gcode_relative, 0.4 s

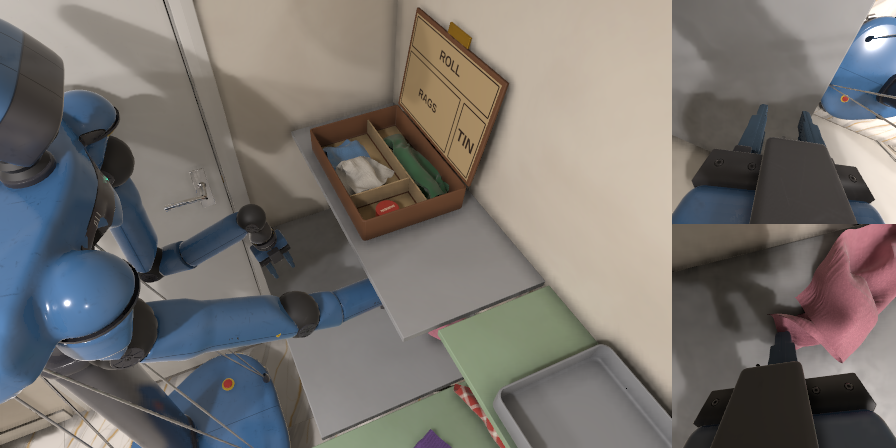R 734 -104 18, 36 0 -93, 0 -100 0, 0. L 385 143 102, 20 -9 -97, -96 -19 -18, 46. Base. Camera 303 -669 1196, 20 63 -75, 93 -36 -5

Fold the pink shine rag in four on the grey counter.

T1 G91 G1 X-32.0 Y23.1 Z-1.0 A-0.1 B0.3 C0.0 S0.0
